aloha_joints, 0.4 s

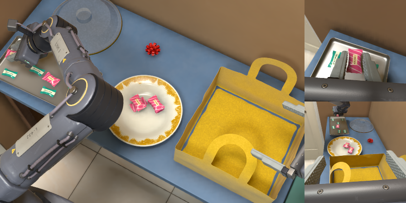R joints 29 25 13 72 42 93 66, 503 -232 289, 8 93 -37, 99 -1 17, 110. L joints -34 68 -85 99 3 46 -92, 396 476 59, -30 68 -67, 92 40 0, 27. Torso joints 360. Camera 98 -222 1124, 34 25 -91, 58 -81 0
[-0.589, 1.183, -1.476, 1.736, 0.057, 0.806, -1.609, 0.25, 0.498, 0.434, 0.234, 1.252, 0.733, 1.630, 1.152, 1.00, 0.360]

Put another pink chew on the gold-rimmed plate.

[-0.832, 1.178, -1.477, 1.892, 0.018, 0.700, -1.655, 0.24, 0.497, 0.434, 0.234, 1.251, 0.733, 1.630, 1.154, 1.00, 0.359]
